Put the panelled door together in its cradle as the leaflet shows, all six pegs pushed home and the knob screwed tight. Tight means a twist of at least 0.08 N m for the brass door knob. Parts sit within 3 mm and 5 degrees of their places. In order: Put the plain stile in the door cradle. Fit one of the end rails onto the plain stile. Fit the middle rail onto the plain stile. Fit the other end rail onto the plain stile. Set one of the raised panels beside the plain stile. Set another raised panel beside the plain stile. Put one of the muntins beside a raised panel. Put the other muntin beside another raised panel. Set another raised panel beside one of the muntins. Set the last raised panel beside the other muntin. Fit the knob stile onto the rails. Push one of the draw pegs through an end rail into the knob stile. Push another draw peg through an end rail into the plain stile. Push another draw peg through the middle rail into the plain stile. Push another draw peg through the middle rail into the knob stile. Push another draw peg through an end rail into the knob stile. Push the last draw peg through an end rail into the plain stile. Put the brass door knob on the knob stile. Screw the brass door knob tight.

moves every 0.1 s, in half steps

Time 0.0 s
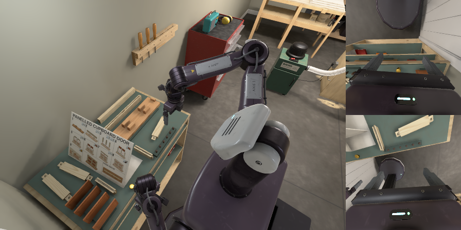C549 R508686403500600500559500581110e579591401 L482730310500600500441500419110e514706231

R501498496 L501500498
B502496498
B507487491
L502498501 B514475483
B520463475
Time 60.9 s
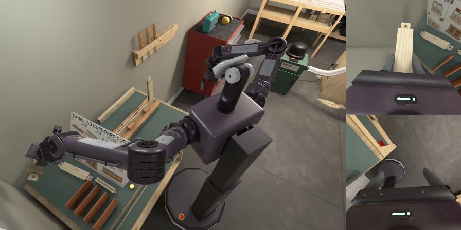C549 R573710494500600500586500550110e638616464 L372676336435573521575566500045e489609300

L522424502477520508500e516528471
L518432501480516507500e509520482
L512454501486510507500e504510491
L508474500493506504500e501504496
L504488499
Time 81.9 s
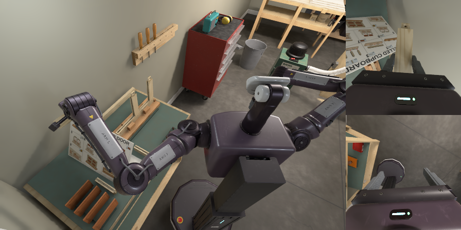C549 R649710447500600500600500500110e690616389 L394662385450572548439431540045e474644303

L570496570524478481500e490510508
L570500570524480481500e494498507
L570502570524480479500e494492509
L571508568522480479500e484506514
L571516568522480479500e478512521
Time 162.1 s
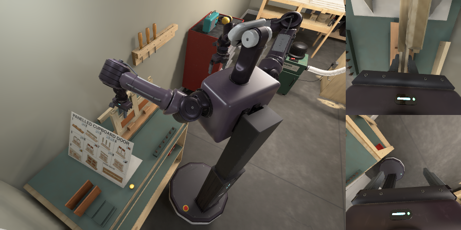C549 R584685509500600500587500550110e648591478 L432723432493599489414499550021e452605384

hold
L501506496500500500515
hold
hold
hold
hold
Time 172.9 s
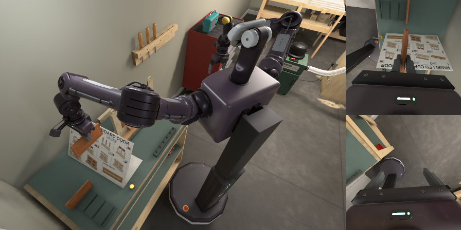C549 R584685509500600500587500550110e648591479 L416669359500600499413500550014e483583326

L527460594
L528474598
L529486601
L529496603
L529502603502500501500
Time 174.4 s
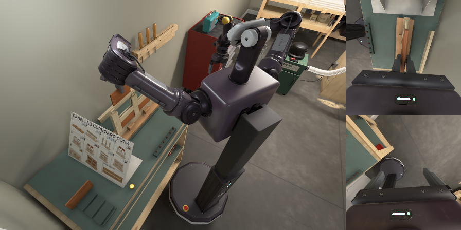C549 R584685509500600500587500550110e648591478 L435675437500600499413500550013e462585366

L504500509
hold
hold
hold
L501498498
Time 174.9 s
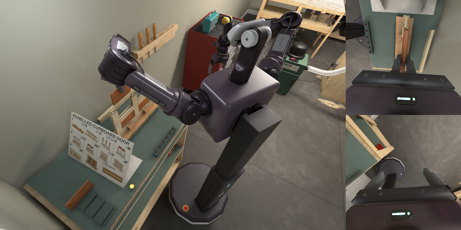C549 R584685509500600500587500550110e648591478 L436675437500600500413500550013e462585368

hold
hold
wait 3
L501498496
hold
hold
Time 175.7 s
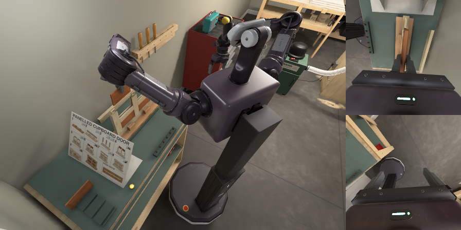C549 R584685509500600500587500550110e648591478 L435675437500600500413500550013e462585367

hold
L501508496
L501520496
L501530498
L502534499
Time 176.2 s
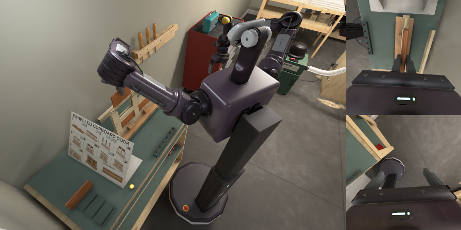C549 R584685509500600500587500550110e648591478 L435680437500600500413500550013e460587368

L503534497
L501528498
L501522496
L503516497
L502510499
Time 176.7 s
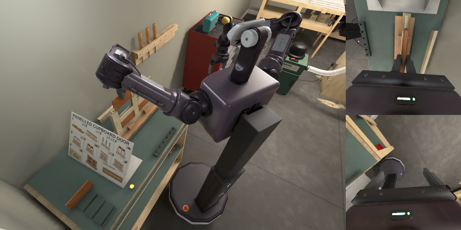C549 R584685509500600500587500550110e648591478 L435687437500600500413500550013e458590369

L502504499
hold
hold
hold
L503514497
L501534496
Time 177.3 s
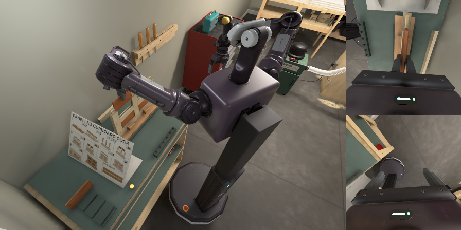C549 R584685509500600500587500550110e648591478 L435690437500600500413500550013e457591369

L501550498
L501558498
L502552499500500500500
L502542499
L502528499
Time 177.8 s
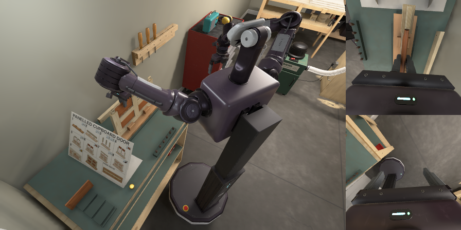C549 R584685509500600500587500550110e648591478 L435704437500600500413500550013e454596373

L503518497
L503508497
L501504496
L501504498
hold
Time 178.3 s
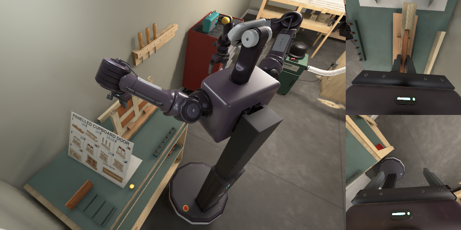C549 R584685509500600500587500550110e648591478 L435706437500600500413500550013e453598374

hold
L501504496500500500515
hold
hold
hold
hold
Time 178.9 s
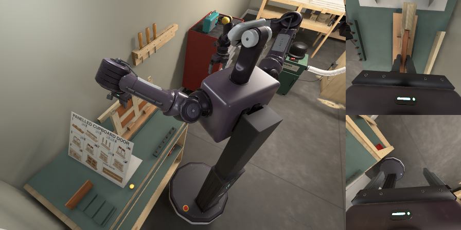C549 R584685509500600500587500550110e648591478 L435706437500600500413500550020e453598374

hold
L502498499
hold
hold
hold
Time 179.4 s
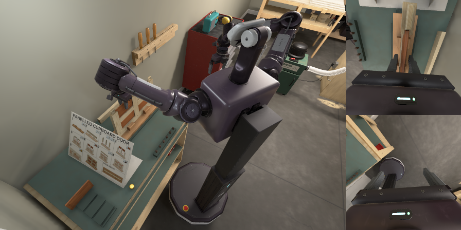C549 R584685509500600500587500550110e648591478 L435707437500600500413500550028e453598374

hold
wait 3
L502500499
hold
hold
hold
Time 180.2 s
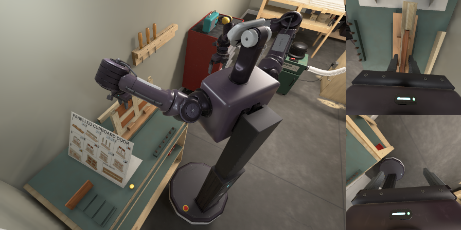C549 R584685509500600500587500550110e648591478 L435707437500600500413500550028e453598374

L501482498
L501464498
L501448496
L500440492
L495442474
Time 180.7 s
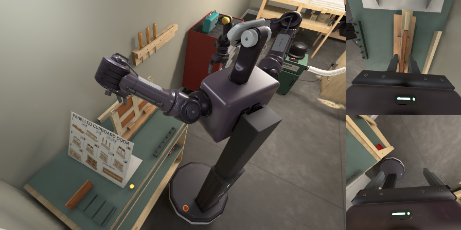C549 R584685509500600500587500550110e648591478 L435697436500600500413500550028e455594370

L486450453
L475460431
L469468413
L465474406
L465476404
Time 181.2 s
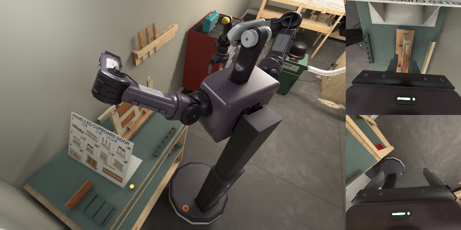C549 R584685509500600500587500550110e648591478 L427686417500600501413500550028e458593352

L466480402e523494444
L466482402498500499503e532478457
L466484402e531482461
L466488400e529490462
L466494400e525492467
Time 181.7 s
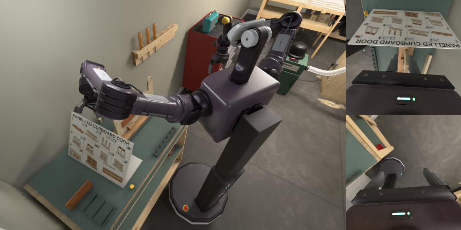C549 R584685509500600500587500550110e648591479 L417682391501600500414500550028e466591337

L464498400e523492475
L466504402499500502500
L465510404
L467522406
L468534409
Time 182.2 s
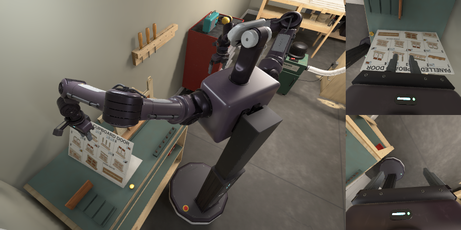C549 R584685509500600500587500550110e648591479 L407685364500600500414500550031e471591330

L471546416
L473556423
L475566429
L479572432
L479576437
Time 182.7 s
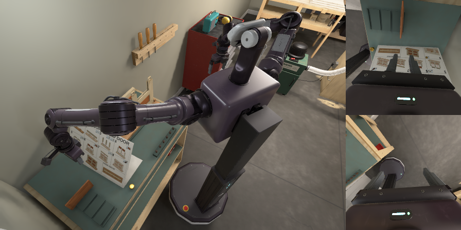C549 R584685509500600500587500550110e648591479 L399702342500600500414500550031e467599328

L481578439
L480580441
L480580443
L483574446
L488564453
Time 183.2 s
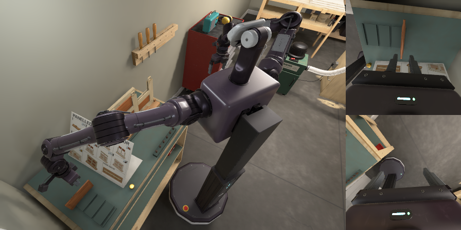C549 R584685509500600500587500550110e648591479 L393724326501600500414500550031e459613329

L492542469
L496520482
L500506494
hold
hold
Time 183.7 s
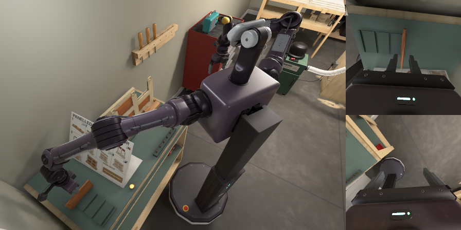C549 R584685509500600500587500550110e648591479 L391731322500600500414500550031e457619330

L504498499
hold
hold
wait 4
L504498501
hold
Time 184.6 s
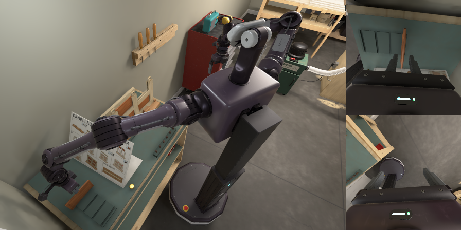C549 R584685509500600500587500550110e648591479 L391731322500600500413500550031e457619330

hold
hold
L504514499
L504532499
L504544499
L503546497
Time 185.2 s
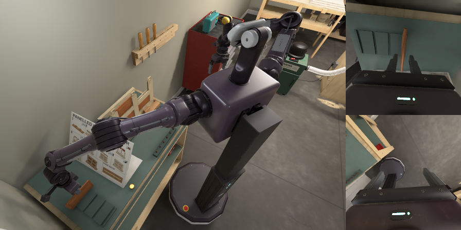C549 R584685509500600500587500550110e648591479 L391737322500600500413500550031e456623330

L504544499
L504536499
L502530499
L504526499
L504518499
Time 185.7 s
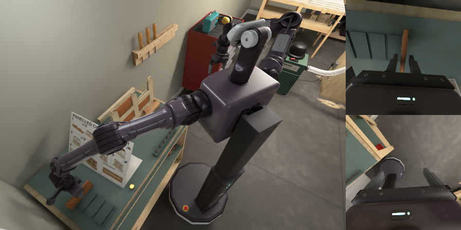C549 R584685509500600500587500550110e648591479 L391748322500600500413500550031e454631332

L502510499
hold
hold
L504498501500502500469
hold
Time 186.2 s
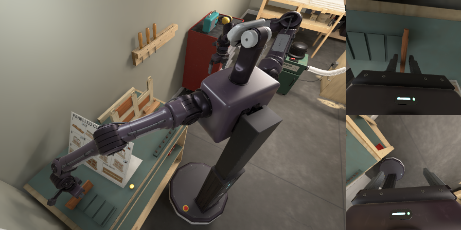C549 R584685509500600500587500550110e648591479 L391749322500600500414500551031e454633332

L504498499500500500500
hold
hold
hold
hold
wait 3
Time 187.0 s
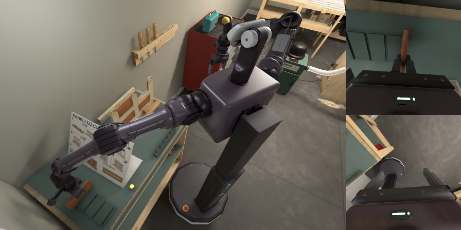C549 R584685509500600500587500550110e648591479 L391749322500600500414500551013e454633332

L502486499
L504472499
L508456502500496500500
L515442506500492500500
L527430515500486500500
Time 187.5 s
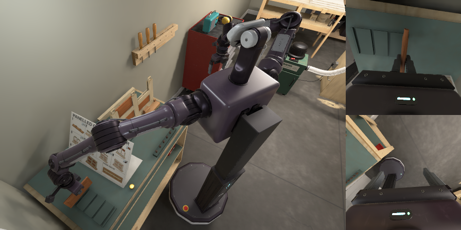C549 R583685509500600500587500550110e648591479 L393739323500600500412500547013e455625330

L540422521500480500500
L549416527500474500500
L552414530502472501500
L552414530502472499500
L552414530501472498500
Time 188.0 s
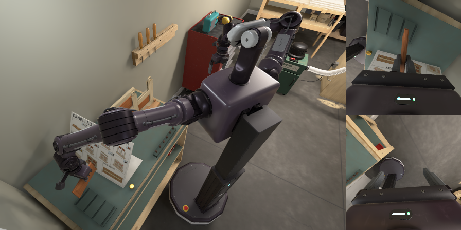C549 R584685509500600500587500550110e648591479 L406716331500600500403500523013e467603324

L552414530501472498500
L552414530500470500500
L552414530500470500500
L552414530501472498500
L551412532502472499500
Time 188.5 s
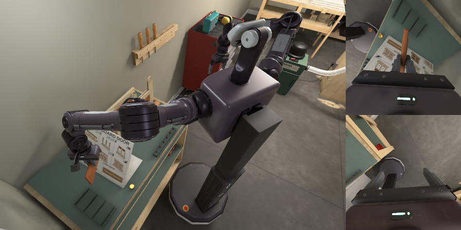C549 R584685509500600500587500550110e648591479 L420693340500600500400500496013e484589320

L550414532502470499500e552490474
L546422529501472498500e540512465
L541432523500478500500e531512475
L529452516500484500500
L516472510501492498500
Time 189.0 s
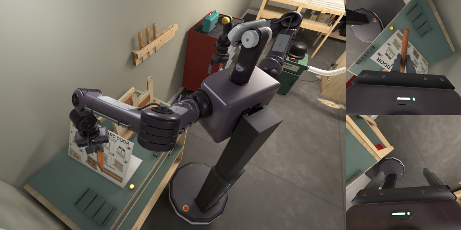C549 R584685509500600500587500550110e648591479 L430676346499600500403499475013e496589313

L507488504501496498500
L502496501
hold
hold
hold
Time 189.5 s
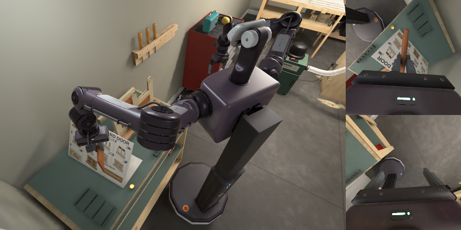C549 R584685509500600500587500550110e648591479 L430675346500600500403500474013e496588313

B501499494
B502498484
B503497472
B505496462
B506495452
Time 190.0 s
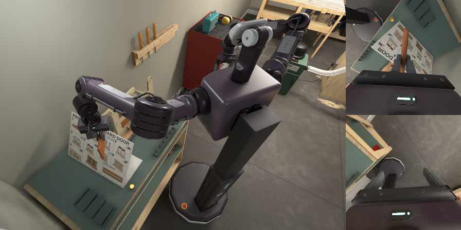C549 R596685510500600500591500541110e656591475 L428675363500600500401500484013e491588322

B507494444
B508493437
B509493431
B509492426
B509491423
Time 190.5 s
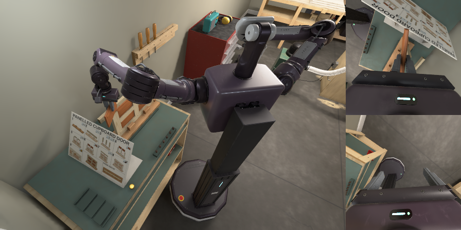C549 R631685507500600500599500516110e678591458 L430675408500600500400500510013e480588351

B509491423
L505496497 B510492424
B509492427
B508493432
B508493438
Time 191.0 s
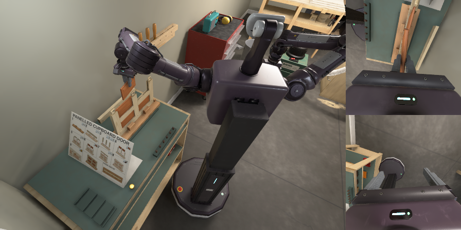C549 R665685493500600500599500488110e697591432 L445675455500600500407500537013e478588386

B507494445
B506495454
B504496463
B503497474
B502499486
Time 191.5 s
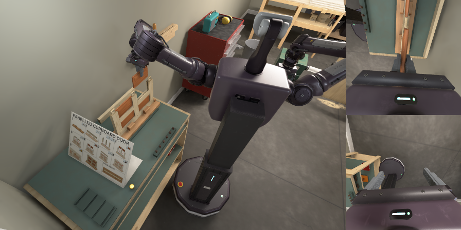C549 R682685483500600500596500474110e705591416 L458675476500600500414500550013e481588406

hold
hold
hold
hold
hold
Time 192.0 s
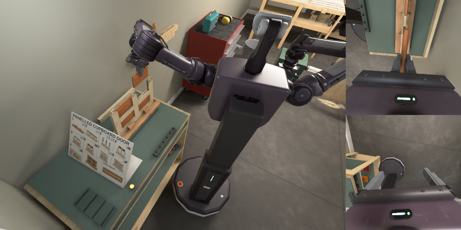C549 R681685482500600500596500473110e705591415 L458675477500600500414500550013e481588407

L503496495
L502494492
L501496490
L500496492
hold
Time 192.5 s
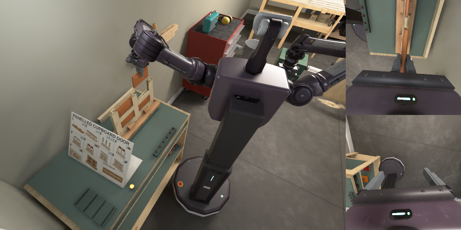C549 R681685482500600500596500473110e705591415 L458675475500600500414500550013e481588406

hold
hold
hold
hold
L501508496
L501520496
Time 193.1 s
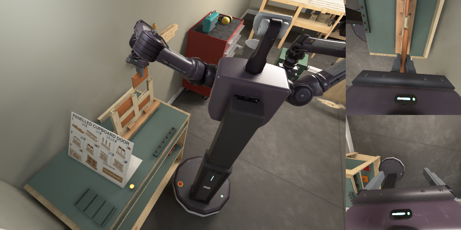C549 R682685482500600500596500473110e705591415 L458676475500600500414500550013e481588406

L503530497
L501534496
L501532496
L501528498
L503522497
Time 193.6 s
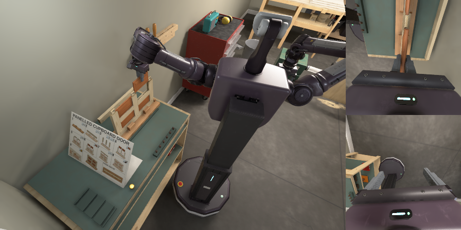C549 R681685482500600500596500473110e705591415 L458686475500600500414500550013e478592407

L503516497
L503508497
L501504496
hold
hold
hold
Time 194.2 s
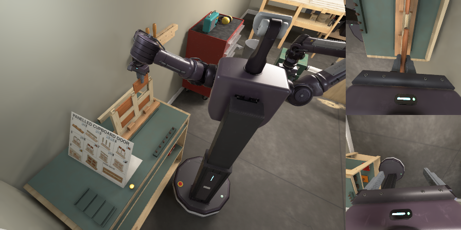C549 R681685482500600500596500473110e705591415 L458688475500600500414500550013e477593407

L502514499
L502532499
L501548498
L501558496
L501554496
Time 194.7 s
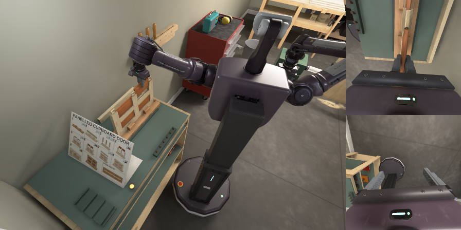C549 R681685482500600500596500473110e705591415 L458698475500600500414500550013e474596410

L501542496
L501526496
L503516497
L503508497
L501504496
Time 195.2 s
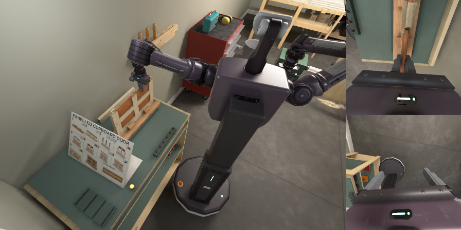C549 R682685482500600500596500473110e705591415 L458706475500600500414500550013e472599412

hold
hold
L501504498
hold
hold
L501504496500500500515
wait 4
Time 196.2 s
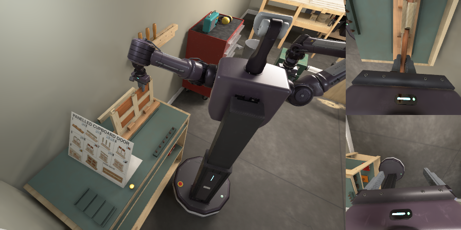C549 R682685482500600500596500473110e705591415 L458706475500600500414500550013e472599412

hold
hold
L501500498
hold
hold
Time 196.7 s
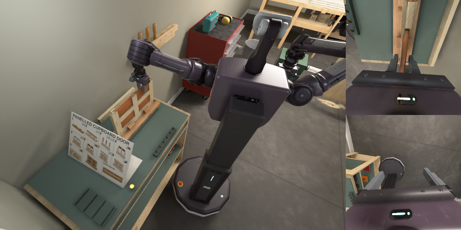C549 R681685482500600500596500473110e705591415 L458707475500600500414500550028e472599412

L503480497
L502464499
L501448496
L499440496500504500500
L491448496500510500500
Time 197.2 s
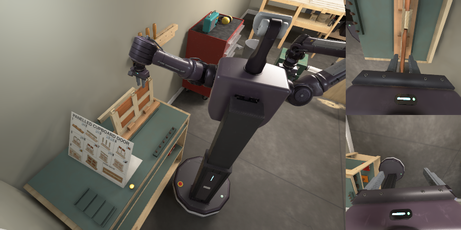C549 R681685482500600500596500473110e705591415 L457695475500600500415500552028e475595409

L483464495500518500500
L475482493500528500500
L469494492499534502503
L465498493501536502500
L465498491501538502500
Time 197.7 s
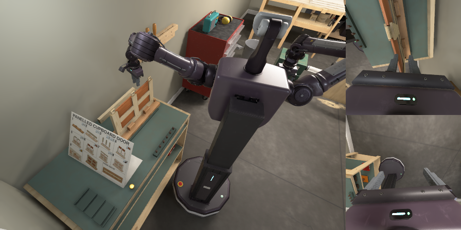C549 R681685483500600500596500473110e705591415 L449692474499600501434499575031e477591410

L465498491501538502500
L465498491499536502500
L467498491499536502500
L467498491499536502500
L465498491501538502500
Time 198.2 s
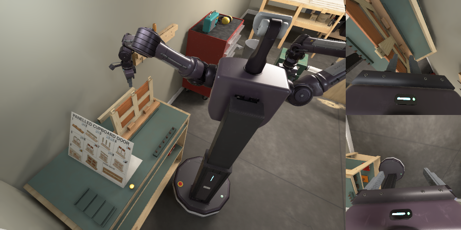C549 R681685483500600500596500473110e705591415 L439692472498600501464498593031e478589413

L465498491501538502503
L467498491499536502500
L467498491499536502500
L467500491499536502500
L467502491499536502500
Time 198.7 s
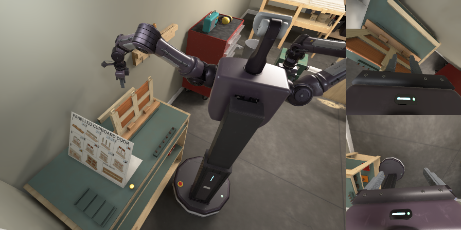C549 R681685482500600500596500473110e705591415 L429692470497600501499499600034e478587418

L467504491501538502500
L467504491501538504500
L467506491499536504500
L467508491499536502503
L469512492499538502500
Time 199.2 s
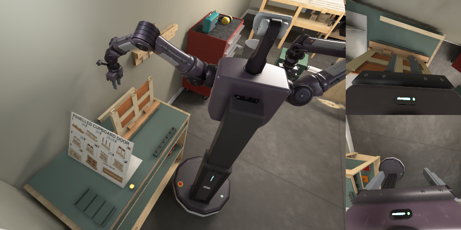C549 R681685482500600500596500473110e705591415 L420694469496600503535499594034e477588423

L471514492499536504500
L473518493499536504500
L473518493499538502505
L475520491499538502500
L477522492499536504500
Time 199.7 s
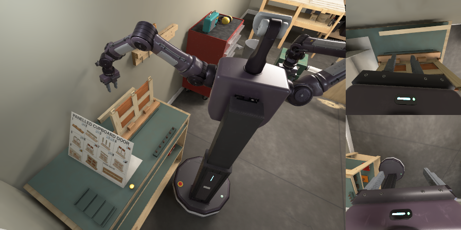C549 R681685482500600500596500473110e705591415 L412700467494600503566501575039e475591429

L479526494499536504500
L481526495499536504500
L483528493499536504500
L483526493499536504500
L485528494499538504500
